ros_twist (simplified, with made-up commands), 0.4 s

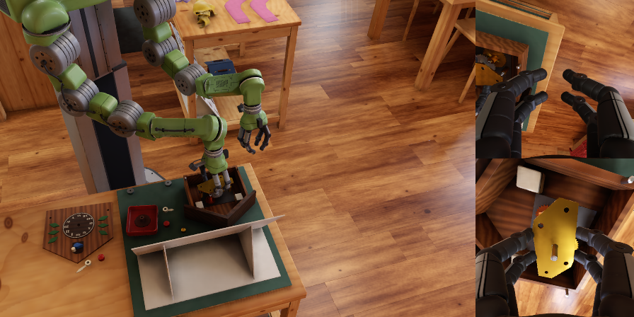R 555 17 76, 4 -1 -100, -97 25 -4, 51, tips 19 -33 147, 18 34 146, -18 33 146, -18 -34 146. L 575 199 143, 19 -6 -98, 28 96 0, 20, tips 18 18 147, 18 -18 147, -18 -18 147, -18 18 146. Base. Camera 1287 -716 1277, -45 53 -72, 74 68 3

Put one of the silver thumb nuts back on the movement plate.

right_twist: {linear: {x: -0.001, y: -0.001, z: -0.005}, angular: {x: 0.00, y: -0.01, z: -0.01}}
right_gripper: {position: 0.036}
right_thumb: {thumb_x: 0.000, thumb_y: 0.000, thumb_z: 0.000}
right_index: {index_x: 0.000, index_y: 0.000, index_z: 0.000}
right_middle: {middle_x: 0.000, middle_y: 0.000, middle_z: 0.000}
right_ring: {ring_x: 0.000, ring_y: 0.000, ring_z: 0.000}
left_twist: {linear: {x: 0.000, y: 0.000, z: 0.000}, angular: {x: 0.00, y: 0.00, z: 0.00}}
left_gripper: {position: 0.021}
left_thumb: {thumb_x: 0.000, thumb_y: 0.000, thumb_z: 0.000}
left_index: {index_x: 0.000, index_y: 0.000, index_z: 0.000}
left_middle: {middle_x: 0.000, middle_y: 0.000, middle_z: 0.000}
left_ring: {ring_x: 0.000, ring_y: 0.000, ring_z: 0.000}
cmd_vel: {linear: {x: 0.000, y: 0.000}, angular: {z: 0.000}}
